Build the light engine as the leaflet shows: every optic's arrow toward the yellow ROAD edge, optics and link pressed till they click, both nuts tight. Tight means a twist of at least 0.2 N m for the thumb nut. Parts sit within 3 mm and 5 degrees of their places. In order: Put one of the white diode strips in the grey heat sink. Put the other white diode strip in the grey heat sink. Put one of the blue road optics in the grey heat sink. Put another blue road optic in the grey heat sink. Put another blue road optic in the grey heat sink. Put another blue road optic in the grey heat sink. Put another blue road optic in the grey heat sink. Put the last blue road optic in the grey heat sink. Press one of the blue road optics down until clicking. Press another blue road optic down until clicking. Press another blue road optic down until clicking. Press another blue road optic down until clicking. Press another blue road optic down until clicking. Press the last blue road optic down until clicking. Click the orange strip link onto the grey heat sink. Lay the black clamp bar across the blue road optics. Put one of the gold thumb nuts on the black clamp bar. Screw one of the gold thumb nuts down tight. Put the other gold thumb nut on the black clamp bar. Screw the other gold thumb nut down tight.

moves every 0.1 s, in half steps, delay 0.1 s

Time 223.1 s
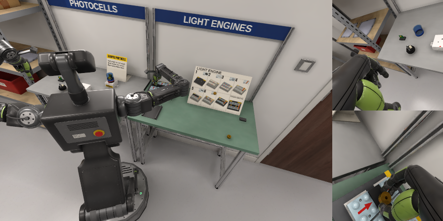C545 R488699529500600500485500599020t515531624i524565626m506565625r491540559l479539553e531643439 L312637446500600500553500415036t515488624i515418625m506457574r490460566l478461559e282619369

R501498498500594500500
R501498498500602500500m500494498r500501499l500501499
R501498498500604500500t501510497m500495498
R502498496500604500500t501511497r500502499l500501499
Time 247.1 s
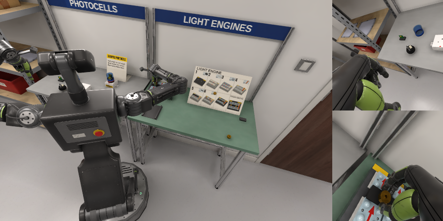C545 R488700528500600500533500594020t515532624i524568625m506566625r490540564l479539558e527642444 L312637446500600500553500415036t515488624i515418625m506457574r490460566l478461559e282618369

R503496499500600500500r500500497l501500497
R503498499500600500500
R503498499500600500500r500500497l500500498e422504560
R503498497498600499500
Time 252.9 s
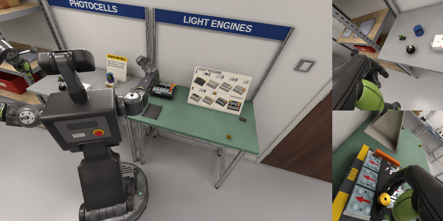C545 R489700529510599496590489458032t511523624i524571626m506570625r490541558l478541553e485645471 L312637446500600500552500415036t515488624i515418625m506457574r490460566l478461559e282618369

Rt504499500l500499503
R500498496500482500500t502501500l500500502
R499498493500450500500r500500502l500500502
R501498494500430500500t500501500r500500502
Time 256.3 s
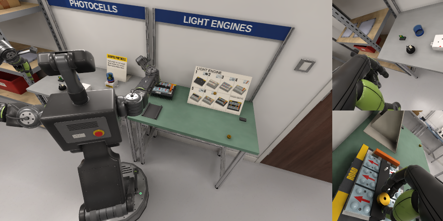C545 R488700529510599496590489458022t507527623i524566625m505563624r491541557l478541552e485645471 L312637446500600500552500415036t515488624i515418625m506457574r490460566l478461559e282619369

Rt508491501i500507500m501509501l501497503
Rt506495501i500504500r499499507l501498505
R501496498t503499501l501499503
R501484498r499501503l500500502e498482499
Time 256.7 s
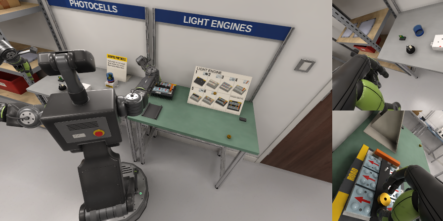C545 R488700529510599496590489458038t514520624i524572625m506572625r490540563l479539556e485645471 L312637446500600500552500415036t515488624i515418625m506457574r490460566l478461559e282619369

R500468496r500500502l500500502e503466499
R497456477r500500502e522446494 Le500498500
R492456457t501501500e536436487
R491468444l500500502e543446481
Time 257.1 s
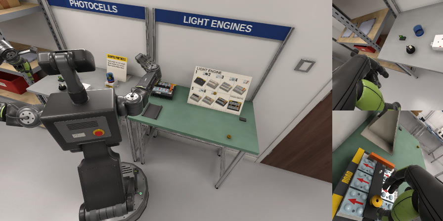C545 R487692525510599496590489458037t514521625i524572625m506572625r490540566l478539558e490634469 L312637446500600500552500415036t515488624i515418625m506457574r490460566l478461559e282619369

R491482444e536460483
R495494465
R498498488
hold
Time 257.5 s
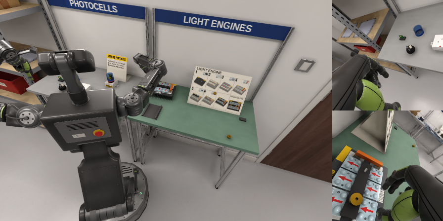C545 R486690517510599496590489458036t515521625i524572625m506572625r490540566l478539560e495629467 L312637446500600500552500415036t515488624i515418625m506457574r490460566l478461559e282618369

hold
hold
B500497494
B499493484
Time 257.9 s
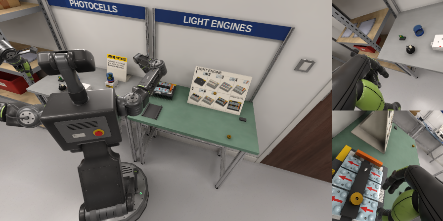C545 R487690517510599496590489457036t515521625i524572625m506572625r490540566l478539560e496629466 L313637447500600500552500415036t515488624i515418625m506457574r490460566l478461559e282618370

B498488472
B497483462
B496478452
B495474443
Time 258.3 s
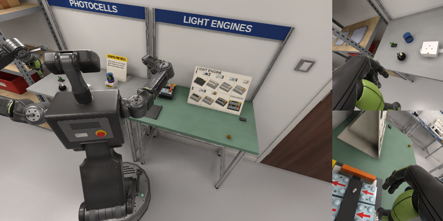C545 R510690508510599495585489448036t515521625i524572625m506572625r490540566l478539560e514629457 L329637458500600500542500409036t515488624i515418625m506457574r490460566l478461559e290618385

B494471435
B493469430
B493468426
B493467423
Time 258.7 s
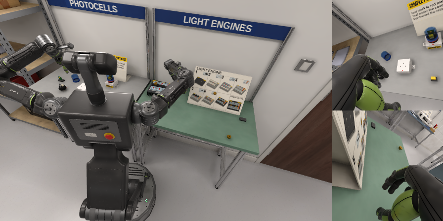C545 R545690489509599493574489433036t515521625i524572625m506572625r490540566l478539560e535629441 L358637472500600500525500403036t515488624i515418625m506457574r490460566l478461559e303618403

B492466422
B492466423
B493467426
B494469431
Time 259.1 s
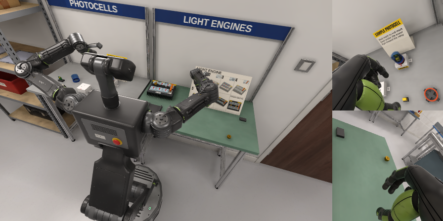C545 R584690454506599491556489418036t515521625i524572625m506572625r490540566l478539560e563629410 L398637482500600500502500400036t515488624i515418625m506457574r490460566l478461559e328618428

B494472437
B495476444
B496480452
B497484463
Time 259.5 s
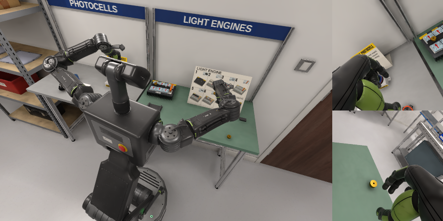C545 R610690418504599490538489408036t515521625i524572625m506572625r490540566l478539560e583629374 L434636482499600500482500402036t515488624i515418625m506457574r490460566l478461559e358618445

R496496500500500500500 B498488474
B499493485
hold
hold
